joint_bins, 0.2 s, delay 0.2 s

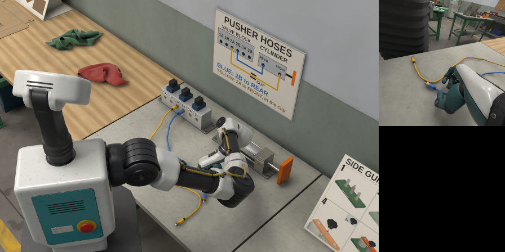R joints 1 54 82 95 -101 -70, 265 -430 35, -41 12 -90, 27 96 0, 11, tips 18 29 107, 18 65 108, 6 43 74, -10 40 66, -22 39 59. Torso joints 439. Base. Camera -806 -166 1361, 72 -13 -68, -18 -98 0

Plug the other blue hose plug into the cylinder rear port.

129 122 123 122 128 123 10 128 132 128 128 124 128 128 128 128 128 128 128 128 128 128 128 128 128 128
